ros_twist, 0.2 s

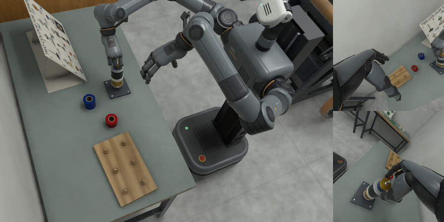R 604 -250 986, 1 0 -100, 8 100 0, 29, tips 17 15 124, 26 78 125, 6 44 75, -13 40 66. L 534 12 1235, 0 0 -100, -100 0 0, 96, tips 17 13 122, 29 -106 123, 6 -107 125, -18 -107 121. Base. Camera 880 560 2058, -31 -40 -86, -90 41 14

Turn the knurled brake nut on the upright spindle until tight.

right_twist: {linear: {x: -0.004, y: 0.006, z: 0.000}, angular: {x: 0.00, y: 0.01, z: 1.52}}
right_gripper: {position: 0.016}
right_thumb: {thumb_x: -0.001, thumb_y: 0.055, thumb_z: 0.000}
right_index: {index_x: -0.002, index_y: -0.057, index_z: 0.000}
right_middle: {middle_x: 0.000, middle_y: 0.000, middle_z: 0.000}
right_ring: {ring_x: 0.000, ring_y: 0.000, ring_z: 0.000}
left_twist: {linear: {x: 0.000, y: 0.000, z: 0.000}, angular: {x: 0.00, y: 0.00, z: 0.00}}
left_gripper: {position: 0.096}
left_thumb: {thumb_x: 0.000, thumb_y: 0.000, thumb_z: 0.000}
left_index: {index_x: 0.000, index_y: 0.000, index_z: 0.000}
left_middle: {middle_x: 0.000, middle_y: 0.000, middle_z: 0.000}
left_ring: {ring_x: 0.000, ring_y: 0.000, ring_z: 0.000}
cmd_vel: {linear: {x: 0.000, y: 0.000}, angular: {z: 0.00}}
